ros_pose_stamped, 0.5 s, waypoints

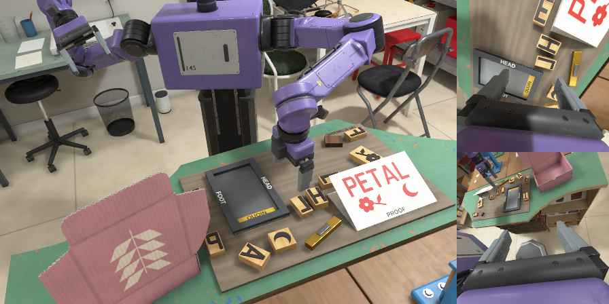R 294 -298 319, 50 55 -67, 58 -79 -22, 94. L 539 268 135, -14 -4 -99, 81 58 -13, 94. Base. Camera 1216 276 738, -77 -17 -62, -15 98 -10
right_pose: {position: {x: 0.2945, y: -0.2983, z: 0.3192}, orientation: {x: -0.880, y: -0.243, z: -0.345, w: 0.219}}
right_gripper: {position: 0.0940}
left_pose: {position: {x: 0.5391, y: 0.2682, z: 0.1351}, orientation: {x: -0.458, y: -0.886, z: 0.048, w: 0.053}}
left_gripper: {position: 0.0940}
base: {forward: 0.0000, left: 0.0000, turn_left: 0.000}

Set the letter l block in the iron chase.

right_pose: {position: {x: 0.2943, y: -0.2984, z: 0.3190}, orientation: {x: -0.880, y: -0.243, z: -0.345, w: 0.219}}
left_pose: {position: {x: 0.5482, y: 0.3109, z: 0.1292}, orientation: {x: -0.478, y: -0.870, z: -0.058, w: 0.105}}
